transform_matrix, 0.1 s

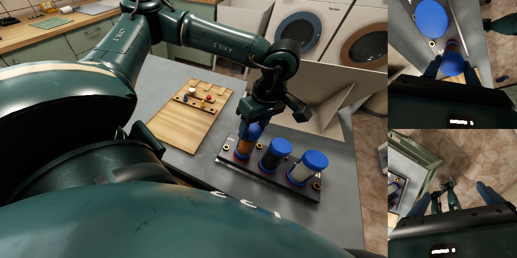R 327 -336 294, 1 -1 -100, -38 -92 1, 110. L 398 180 161, 0 0 -100, -96 29 0, 53. Base. Head 50 49. Camera 80 59 518, 42 50 -76, 76 -65 0
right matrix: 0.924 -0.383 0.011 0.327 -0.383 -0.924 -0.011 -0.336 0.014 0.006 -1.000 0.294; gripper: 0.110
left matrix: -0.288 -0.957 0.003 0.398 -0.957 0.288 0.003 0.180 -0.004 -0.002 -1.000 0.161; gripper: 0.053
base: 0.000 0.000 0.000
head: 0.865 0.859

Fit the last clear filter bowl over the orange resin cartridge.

left matrix: -0.289 -0.957 0.003 0.397 -0.957 0.289 0.003 0.180 -0.004 -0.002 -1.000 0.158; gripper: 0.044
head: 0.863 0.859
